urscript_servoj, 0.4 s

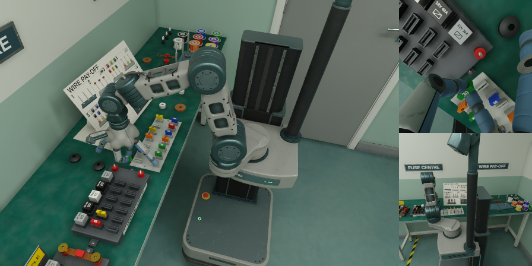R joints 27 52 11 110 2 60 100, 266 -418 107, -2 0 -100, -100 1 2, 1, tips 0 -9 156, 107 0 151, 0 11 157, -108 0 151. Torso joints 522. Base. Camera 839 -46 869, -70 -14 -70, -24 97 5
servoj([0.4732, 0.9090, 0.1893, 1.9197, 0.0350, 1.0396, 1.7369])
rq_move(253)
set_thumb([0.000, -0.009, 0.156])
set_index([0.107, 0.000, 0.151])
set_middle([0.000, 0.011, 0.157])
set_ring([-0.108, 0.000, 0.151])
set_torso([0.522])
set_base([0.000, 0.000, 0.0000])

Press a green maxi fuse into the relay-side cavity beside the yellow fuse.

servoj([0.3831, 0.7328, 0.3580, 1.6895, 0.0530, 1.1041, 1.9811])
rq_move(255)
set_thumb([0.000, 0.015, 0.139])
set_index([0.100, 0.000, 0.154])
set_middle([0.000, -0.027, 0.125])
set_ring([-0.108, 0.000, 0.150])
